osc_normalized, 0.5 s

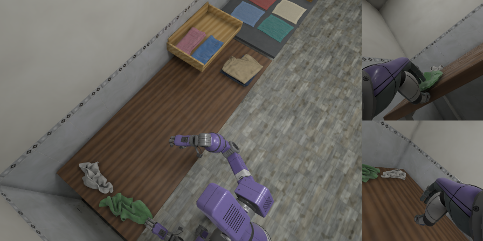R 560 -170 312, 24 11 -97, 86 43 26, 40, tips 15 19 124, 21 74 125, 4 74 125, -13 75 121. L 430 261 16, 78 8 -62, -61 -7 -79, 32, tips 15 -24 124, 21 -71 125, 4 -72 125, -12 -73 122. Base. Camera 312 140 1583, 24 -33 -91, -79 -62 2

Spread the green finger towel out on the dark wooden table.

[0.000, 0.000, 0.000, 0.000, 0.000, 0.000, 0.17, 0.000, 0.000, 0.000, 0.000, 0.000, 0.000, 0.000, 0.000, 0.000, 0.000, 0.000, 0.000, 0.022, -0.004, 0.065, 0.000, 0.000, 0.000, 0.26, 0.001, 0.038, 0.009, 0.000, -0.027, 0.004, 0.000, -0.011, 0.004, 0.000, 0.000, 0.000, 0.000, 0.000, 0.000]
